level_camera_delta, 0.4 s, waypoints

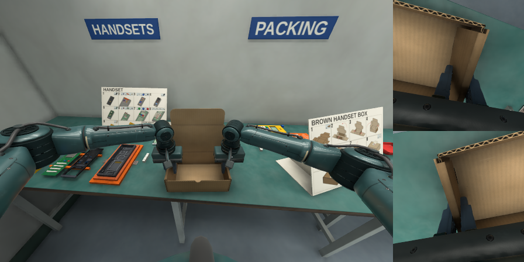R 125 461 372, 0 100 1, -100 0 -1, 9. L -110 460 369, 2 100 1, -100 2 -2, 22. Base. Camera 504, 0 57 82, 100 0 0

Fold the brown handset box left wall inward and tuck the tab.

R501504500499500500491 L492502500499500502478 B500500500
